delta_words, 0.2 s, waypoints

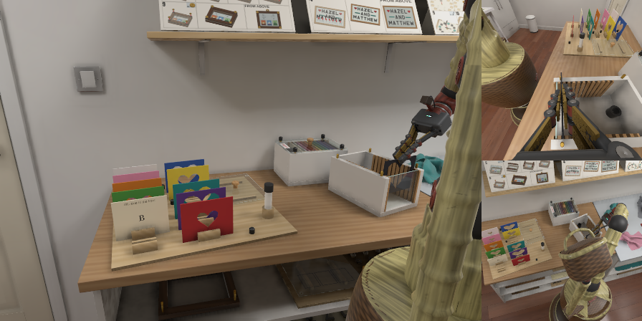R 495 307 931, -68 66 -33, -45 -1 89, 2. Base. Camera 487, 0 32 95, 100 0 0

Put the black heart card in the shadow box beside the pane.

R down 29 away 1 tipaway 0 close 2 B500500500
